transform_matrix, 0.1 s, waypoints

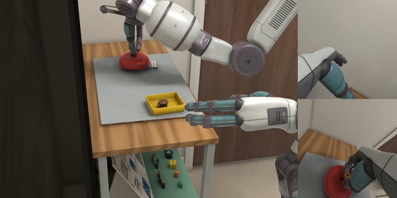R 612 -470 90, 0 1 -100, -49 -87 -1, 14, tips 20 39 153, 34 76 154, 8 72 154. L 627 240 242, 38 -86 -33, -92 -35 -16, 119, tips 21 13 152, 30 -130 154, 6 -130 154. Base. Camera 992 884 684, -27 -82 -51, -95 31 0
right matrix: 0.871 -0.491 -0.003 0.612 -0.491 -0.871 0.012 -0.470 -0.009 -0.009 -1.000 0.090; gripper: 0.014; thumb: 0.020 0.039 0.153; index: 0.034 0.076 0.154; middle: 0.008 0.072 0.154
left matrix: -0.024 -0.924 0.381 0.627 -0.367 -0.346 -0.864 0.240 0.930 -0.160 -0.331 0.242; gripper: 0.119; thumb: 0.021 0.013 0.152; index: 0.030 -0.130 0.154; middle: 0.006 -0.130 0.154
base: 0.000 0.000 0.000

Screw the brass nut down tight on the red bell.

right matrix: 0.877 -0.481 0.001 0.612 -0.481 -0.877 0.019 -0.470 -0.008 -0.017 -1.000 0.091; gripper: 0.000; thumb: 0.021 0.044 0.152; index: 0.033 0.073 0.153; middle: 0.008 0.071 0.153
left matrix: -0.024 -0.924 0.381 0.627 -0.366 -0.346 -0.864 0.240 0.930 -0.160 -0.330 0.242
base: 0.000 0.000 -0.001
